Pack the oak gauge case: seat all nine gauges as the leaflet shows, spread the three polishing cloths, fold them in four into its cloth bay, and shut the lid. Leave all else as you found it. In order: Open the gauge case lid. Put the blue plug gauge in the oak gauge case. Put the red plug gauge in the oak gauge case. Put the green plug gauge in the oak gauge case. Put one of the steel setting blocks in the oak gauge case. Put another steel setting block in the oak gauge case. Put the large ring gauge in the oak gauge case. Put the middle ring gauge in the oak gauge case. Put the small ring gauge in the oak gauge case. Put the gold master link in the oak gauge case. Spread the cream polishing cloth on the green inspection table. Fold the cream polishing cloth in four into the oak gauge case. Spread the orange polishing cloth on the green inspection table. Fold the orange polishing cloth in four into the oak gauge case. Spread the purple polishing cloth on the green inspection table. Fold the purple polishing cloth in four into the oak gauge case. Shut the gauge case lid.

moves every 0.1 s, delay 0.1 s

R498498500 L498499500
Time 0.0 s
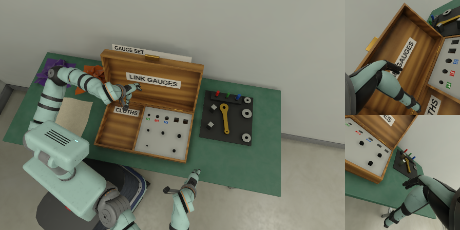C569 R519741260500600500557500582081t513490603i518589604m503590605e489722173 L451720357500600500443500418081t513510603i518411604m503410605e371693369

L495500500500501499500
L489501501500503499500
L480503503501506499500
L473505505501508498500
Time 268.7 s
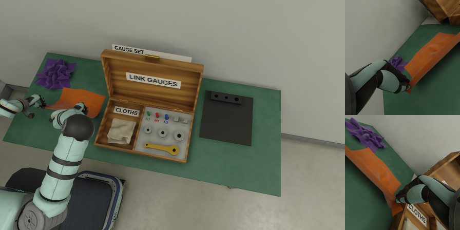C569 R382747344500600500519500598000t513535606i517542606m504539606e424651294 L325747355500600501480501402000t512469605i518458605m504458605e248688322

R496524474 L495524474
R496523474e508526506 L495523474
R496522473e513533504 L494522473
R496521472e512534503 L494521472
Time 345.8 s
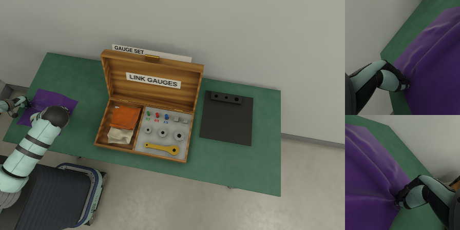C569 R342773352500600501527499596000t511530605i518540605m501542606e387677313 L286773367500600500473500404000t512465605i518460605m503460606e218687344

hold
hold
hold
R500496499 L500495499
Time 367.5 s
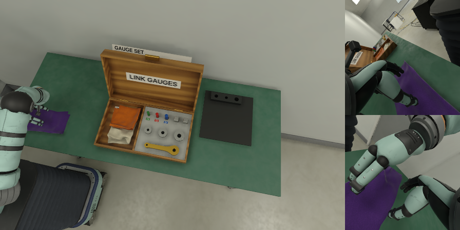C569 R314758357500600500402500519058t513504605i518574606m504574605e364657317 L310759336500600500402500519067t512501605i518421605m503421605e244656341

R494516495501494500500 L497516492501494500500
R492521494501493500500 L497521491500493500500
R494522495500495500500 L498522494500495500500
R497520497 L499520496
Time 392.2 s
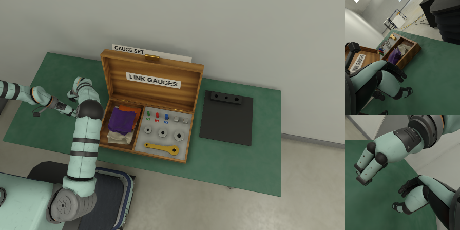C569 R368752366500600500402500519025t513520604i518558605m504558605e425667313 L364752344500600500402500519025t513479604i518442605m503442605e304649329

hold
Ri500500501
Rt500497501i500505502m500496498
Rt499487502i498516502m500486487
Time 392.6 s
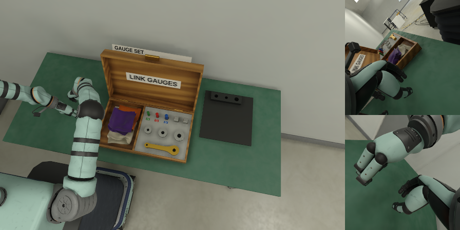C569 R369752366500600500402500519025t513520604i518558605m504558605e425667313 L364752344499600500402499519025t513479604i518442605m503442605e304649329

Rt500476501i497525500m501480472
Rt500473498i495525497m502484463
Rm501493472
Rm500499487
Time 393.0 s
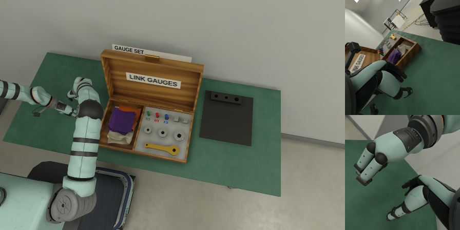C569 R368752366500600500402500519052t513496605i514585605m505537572e425667313 L364752344500600500402500519025t513479604i518442605m503442605e304649329

Rm500500495
Ri500502499m500500497
R501497499 Lt500504500i500496500m500496500
R504492499 L498497499t500509500i500491500m500491500
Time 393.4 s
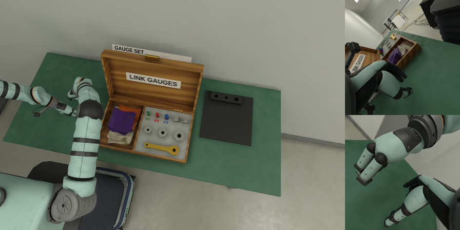C569 R369752366500600500402500519060t512490603i513587605m505537563e425667313 L364752344500600500402500519025t513479604i518442605m503442605e304649329

R509485498 L496495499t500514500i500486500m500486500
R514477498 L495493498t500517500i500483500m500483500
R518471499 L494492498t500519500i500482500m500482500
R522464499 L492491498t500519499i500483499m500481500
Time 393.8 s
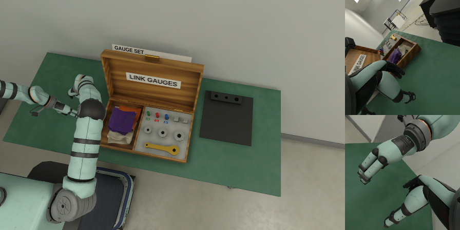C569 R373744366500600500402500519059t512490603i513585605m505537562e428662312 L362750344500600500402500519056t513494604i518425606m503426605e303648329

R526459499 L490489498
R529458499501501499500 L490488499i500494499
R531460499504501499500 L490489499
R534463499506500499500 L489489498
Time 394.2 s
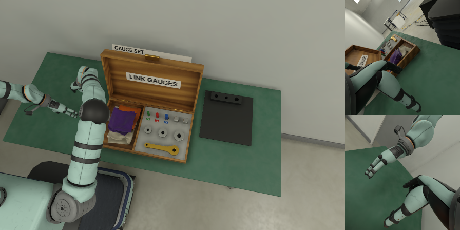C569 R385727366500600502402500520059t512490603i513585605m505537562e435651306 L358746344500600500402500519081t513510603i518411604m503410606e299644326

R537467499508500498500 L489489498500501500500
R541470498511500497500 L490490498e489496496
R543473498514500496500 L489491498e488498497
R543474498514500496500 L488490498e488497496
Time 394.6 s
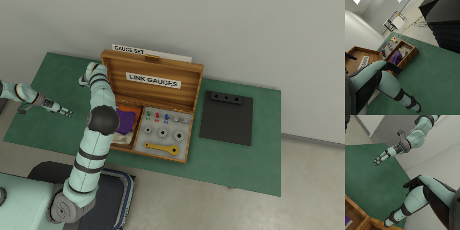C569 R402714367503598518402499520059t512490603i513585605m505537562e446641296 L353742343500600500402500520081t513511603i518412605m503410605e295641324

R543474498515500497500e531495473 L488490498e487497496
R543475498515500497500e532500473 L488491497e486498496
R544475499515500496500 L489490498e486498495
R544475499515500496500 L489490499e488498495
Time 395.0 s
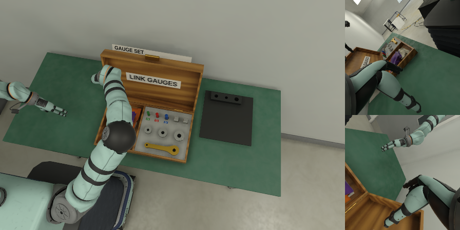C569 R421703367508591540402499520059t512490603i513585605m505537562e460638283 L348738343500600500402500520081t513511603i518412605m503410605e288639322

R543477500515500497500e527510475 L488491498e489498495
R543479503514500497500e525514480 L487491497e487498495
R545482505513500497500 L487492498e486500495
R545485508513500497500 L487492498e486501495
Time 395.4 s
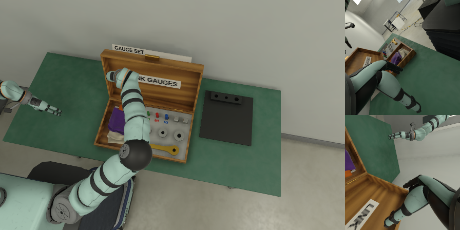C569 R441693369511580559402499520059t512490603i513585605m505537562e472641271 L343734342500600500402500520081t513511603i518412605m503410605e282638319

R545488512513501497500 L487492498e485502494
R545489514512501497500 L487492498e485502494
R543491514512500497500 L487493498e486502494
R535492511510500498500 L489494498e489502495
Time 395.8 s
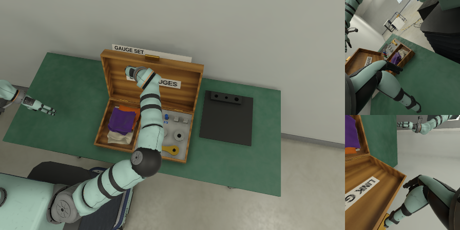C569 R462688375514567573402500520059t512490603i513585605m505537562e479648268 L337732342500600500402500520081t513511603i518412605m503410605e274638316

R526495508507501498500 L492496498e491503497
R516496505505501499500 L495496498e494503499
R507497502 L496497498e496502500
R502497500501500499500
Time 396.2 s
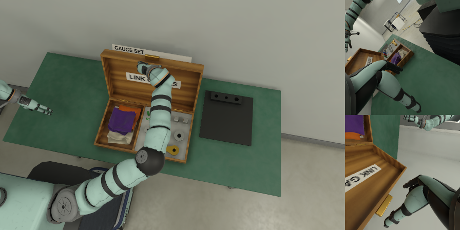C569 R472686379516560579402499520059t512490603i513585605m505537562e481653269 L334730342500600500402500520081t513511603i518412605m503410605e270639313

R500498499501500499500 L499499499
hold
hold
hold
hold
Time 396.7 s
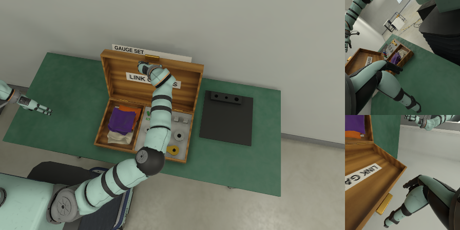C569 R473686379516559579402500520059t512490603i513585605m505537562e481653269 L334730342500600500402500520081t513511603i518412605m503410605e269639313

R497498499 L498499499
hold
hold
hold
R499501503
